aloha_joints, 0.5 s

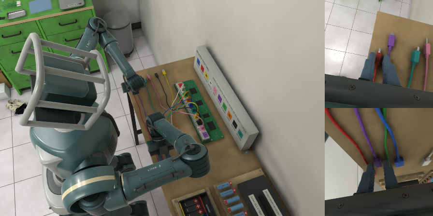R joints 96 3 -119 107 -85 96 12, 317 -86 22, 0 -58 -82, 100 0 0, 19. L joints 92 66 -122 134 -122 102 -17, 295 367 22, 0 58 -82, 100 0 0, 17. Torso joints 341. Base. Camera 155 -513 1112, 19 53 -82, 94 -33 0
[1.609, 1.145, -2.134, 2.340, -2.122, 1.778, -0.293, 0.15, 1.668, 0.047, -2.069, 1.870, -1.486, 1.673, 0.212, 0.17, 0.341, 0.000, 0.000, 0.000]

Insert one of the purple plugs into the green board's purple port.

[1.596, 1.140, -2.139, 2.332, -2.136, 1.767, -0.289, 0.00, 1.658, 0.051, -2.074, 1.867, -1.496, 1.660, 0.209, 0.00, 0.341, 0.000, 0.000, 0.000]
